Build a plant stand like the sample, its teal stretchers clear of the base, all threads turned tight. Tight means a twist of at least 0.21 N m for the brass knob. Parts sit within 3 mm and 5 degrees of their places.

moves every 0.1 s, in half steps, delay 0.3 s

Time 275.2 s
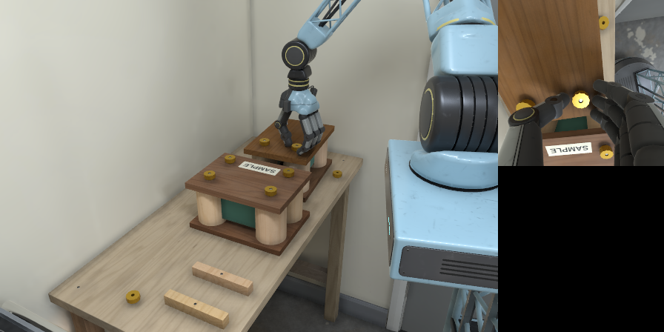C528 R530640565499600500578501438039t500467676i530530678m500530678r470530678e598485526

R500500500500522500500t500505500i500495500m500495500r500495500
R500500500500556500500t500505500m500495500e475488489
R500498500502588499500t500505498i500498499m500498499r500498499
R500498500501602497500t500514495i500494498m500493498r500495498
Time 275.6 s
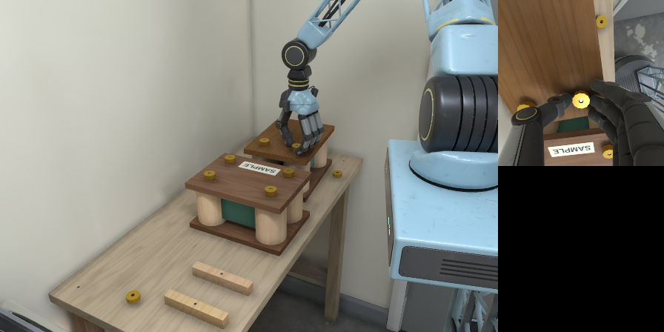C528 R530640565499600500575501434029t500473676i530524678m500525678r470524678e597484526

R499498498501606497500t500521491i500490496m500488496r500491497
R500498500500608500500t500519492i500492497m500488496r500493497
R501498497502610499500t500518493i500493498m500486496r500493498
R500498496502612499500t500515495i500498500r500497500
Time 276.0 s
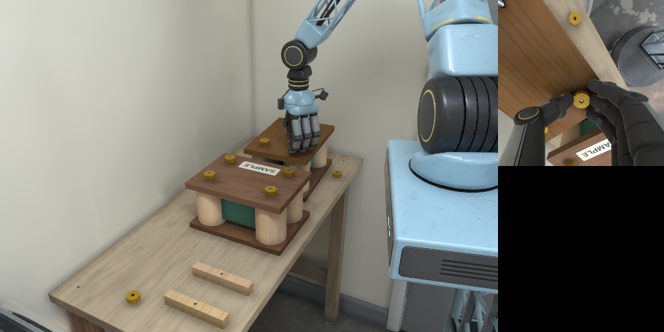C528 R530640565500600500523500403025t500476675i530519677m500525678r470520677e587480522

R500498496501612497500t500513496m500486496r500499501
R498498497500612500500t500512496i500502501m500487496r500502501
R498498497502614499500t500510497m500490497r500503501
R499498498501616497500t500507497i500504501m500491498r500504501
